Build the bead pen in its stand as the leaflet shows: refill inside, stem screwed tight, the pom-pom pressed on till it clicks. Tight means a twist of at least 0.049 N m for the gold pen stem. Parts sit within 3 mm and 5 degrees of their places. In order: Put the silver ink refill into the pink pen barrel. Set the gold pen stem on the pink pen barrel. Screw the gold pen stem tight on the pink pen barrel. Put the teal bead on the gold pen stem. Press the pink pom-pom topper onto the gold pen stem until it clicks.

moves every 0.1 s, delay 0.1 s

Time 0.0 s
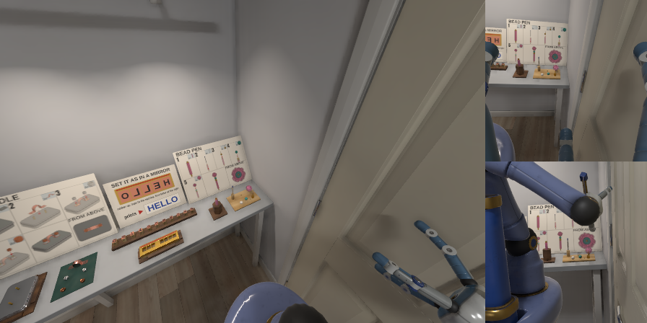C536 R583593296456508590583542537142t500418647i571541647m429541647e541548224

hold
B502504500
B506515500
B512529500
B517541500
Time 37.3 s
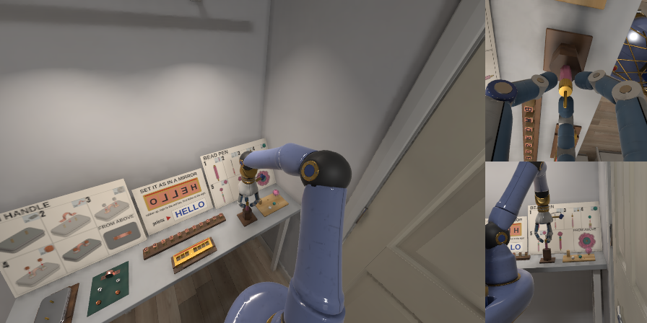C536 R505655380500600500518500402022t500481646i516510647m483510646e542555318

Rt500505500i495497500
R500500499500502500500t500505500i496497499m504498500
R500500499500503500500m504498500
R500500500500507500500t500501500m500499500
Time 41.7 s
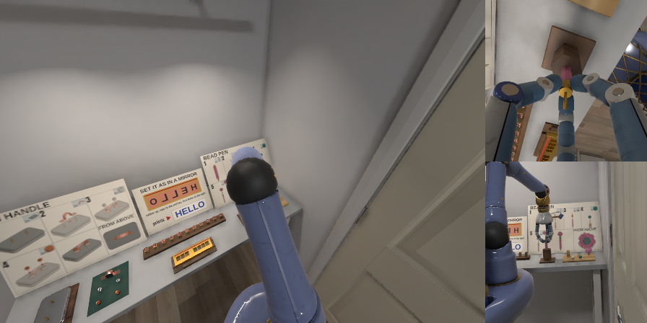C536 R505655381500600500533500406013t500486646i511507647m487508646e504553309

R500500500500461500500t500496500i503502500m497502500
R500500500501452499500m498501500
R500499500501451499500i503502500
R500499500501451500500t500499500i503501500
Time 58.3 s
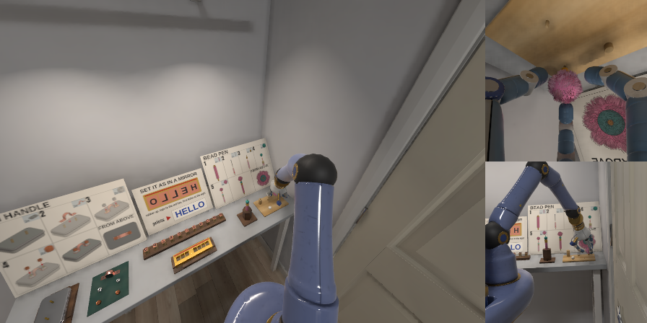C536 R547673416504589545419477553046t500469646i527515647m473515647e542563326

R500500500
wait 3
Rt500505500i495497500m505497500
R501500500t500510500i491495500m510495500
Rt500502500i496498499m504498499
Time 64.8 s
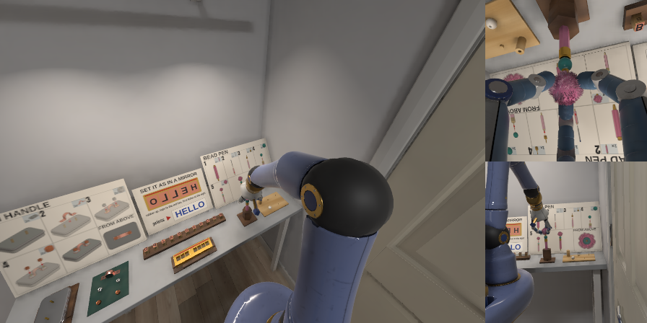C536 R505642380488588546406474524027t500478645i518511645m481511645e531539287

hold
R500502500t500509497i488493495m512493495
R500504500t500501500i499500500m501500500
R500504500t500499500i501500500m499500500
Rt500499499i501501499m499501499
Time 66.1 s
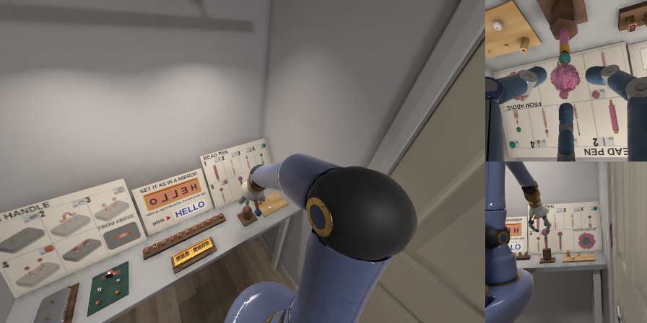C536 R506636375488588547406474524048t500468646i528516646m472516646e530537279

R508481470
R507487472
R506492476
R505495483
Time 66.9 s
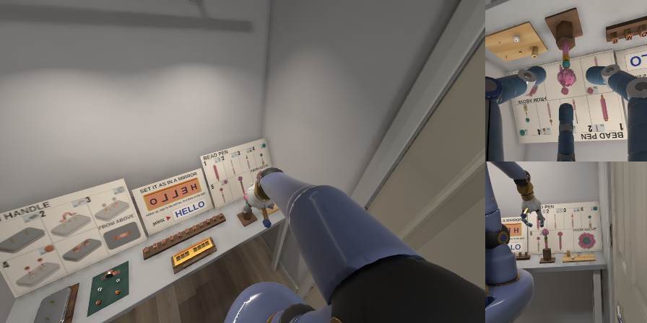C536 R511627358487588547406474524049t500467646i528516646m472516646e526537255

hold
hold
hold
hold
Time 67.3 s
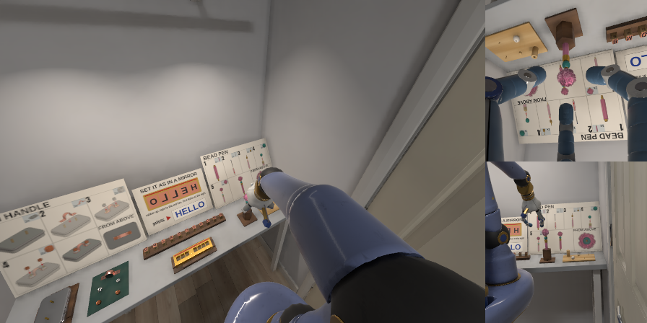C536 R511627358488588546406474524049t500467646i528516646m472516646e526537255

hold
hold
hold
hold
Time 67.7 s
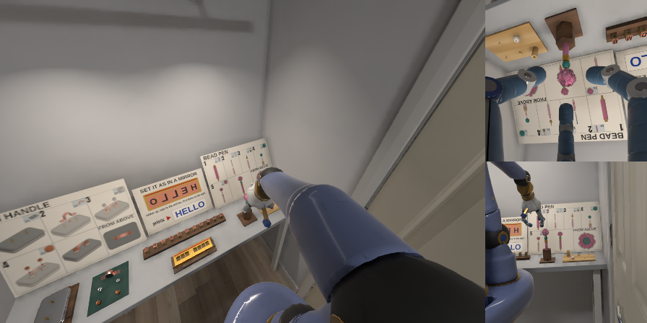C536 R511627358488588546406474524049t500467646i528516646m472516646e526537255

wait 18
R500500500
done
